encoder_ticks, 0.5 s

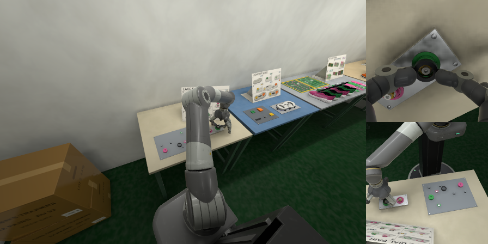R joints 24 57 -46 79 23 73 43, 467 -507 38, 0 0 -100, -78 -63 0, 23, tips 0 -26 158, 30 95 176, 0 21 160, -30 95 176. Torso joints 724. Camera 10 114 777, 62 -37 -70, -52 -86 0
2318,2699,1525,2951,2312,2875,2543,23,0,-26,158,30,95,176,0,21,160,-30,95,176,724

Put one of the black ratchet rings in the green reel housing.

2319,2704,1528,2955,2320,2864,2543,8,0,-22,156,30,95,176,0,14,157,-30,95,176,724
